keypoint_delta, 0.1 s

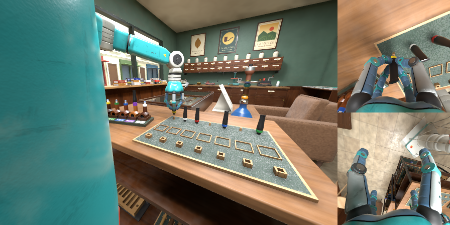R 382 -63 -209, -1 100 0, -53 0 85, 126, tips 0 -73 123, 72 0 123, 0 72 123, -72 0 123. L 27 135 543, 1 100 -1, 100 -1 -9, 15, tips 0 14 123, 14 0 122, 0 -14 122, -13 0 123. Base. Head 58 16. Camera 1065, 0 28 96, 100 0 0

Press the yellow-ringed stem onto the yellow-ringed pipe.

R500500500 L497454500484500501514500498t500493497i490500495m500510495r511500494 B500500500
